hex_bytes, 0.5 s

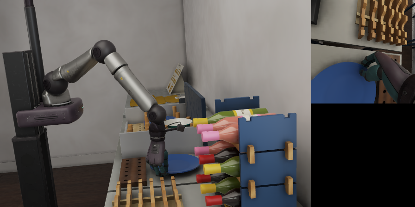R -1 528 1266, 24 85 46, -39 52 -76, 2, tips 15 45 123, 23 62 125, 6 61 125, -10 41 57, -22 41 52. Base. Camera 556, -2 19 98, 100 8 0

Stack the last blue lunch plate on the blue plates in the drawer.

8027DD77EA4E80C7F7FFF8008008008008008008008008007FD80C7F0800800800800800800
